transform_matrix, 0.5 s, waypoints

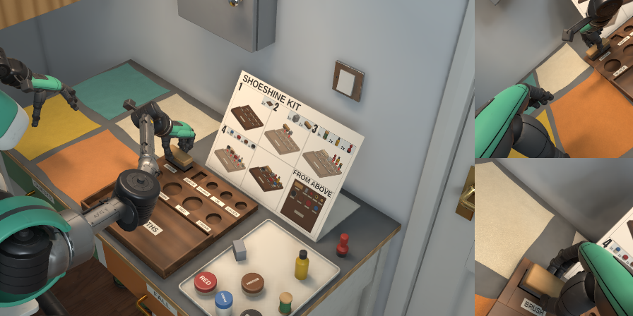R 634 126 59, 0 0 -100, 100 7 0, 31, tips 15 22 124, 24 68 125, 7 68 125, -10 42 56, -22 41 51. L 379 316 212, 0 0 -100, -100 0 0, 96, tips 15 12 123, 21 -106 124, 4 -106 125, -13 -107 122, -28 -104 102. Base. Camera -139 -981 1172, 51 57 -65, 74 -67 1
right matrix: -0.073 0.997 0.004 0.634 0.997 0.073 0.002 0.126 0.001 0.005 -1.000 0.059; gripper: 0.031; thumb: 0.015 0.022 0.124; index: 0.024 0.068 0.125; middle: 0.007 0.068 0.125; ring: -0.010 0.042 0.056; little: -0.022 0.041 0.051
left matrix: 0.000 -1.000 0.000 0.379 -1.000 0.000 0.000 0.316 0.000 0.000 -1.000 0.212; gripper: 0.096; thumb: 0.015 0.012 0.123; index: 0.021 -0.106 0.124; middle: 0.004 -0.106 0.125; ring: -0.013 -0.107 0.122; little: -0.028 -0.104 0.102
base: 0.000 0.000 0.000

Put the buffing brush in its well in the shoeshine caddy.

right matrix: -0.075 0.997 0.002 0.635 0.997 0.075 0.000 0.126 0.000 0.002 -1.000 0.049; gripper: 0.016; thumb: 0.017 0.042 0.119; index: 0.023 0.057 0.122; middle: 0.006 0.059 0.121; ring: -0.011 0.042 0.057; little: -0.021 0.041 0.052
